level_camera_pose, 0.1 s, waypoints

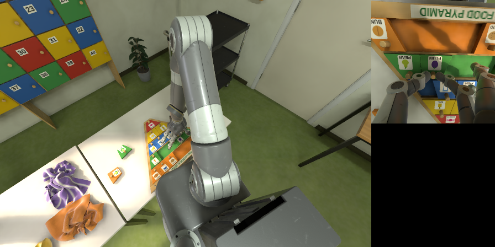R -51 900 471, -3 100 -1, -73 -3 -68, 11, tips 0 -18 176, 30 96 176, 0 16 179, -30 101 175. Base. Camera 946, 0 85 53, 100 0 0
R487725368497600499427497432011t500500500i500500500m500500500r500500500 B500500500

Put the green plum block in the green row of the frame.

R487719368497600499427497432028t500490500i500516491m500511499r500513491
